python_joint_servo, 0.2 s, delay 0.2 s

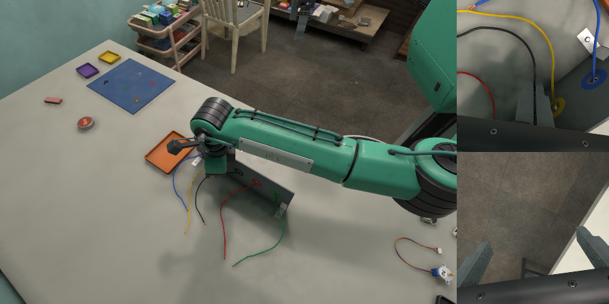R joints 107 31 -86 101 -74 99 -108, 548 -97 225, 0 0 -100, 0 100 0, 110. L joints 91 32 -94 56 92 -87 -155, 772 319 44, 0 0 -100, 3 -100 0, 1. Torso joints 510. Camera 728 624 589, 3 -56 -82, -100 -3 -1
right.servo_j([1.862, 0.536, -1.509, 1.754, -1.286, 1.728, -1.893])
right.gripper.move(0.110)
left.servo_j([1.582, 0.565, -1.640, 0.973, 1.614, -1.515, -2.704])
left.gripper.move(0.001)
torso.move(0.510)

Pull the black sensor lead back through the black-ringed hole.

left.servo_j([1.579, 0.553, -1.638, 0.951, 1.614, -1.515, -2.714])
left.gripper.move(0.000)
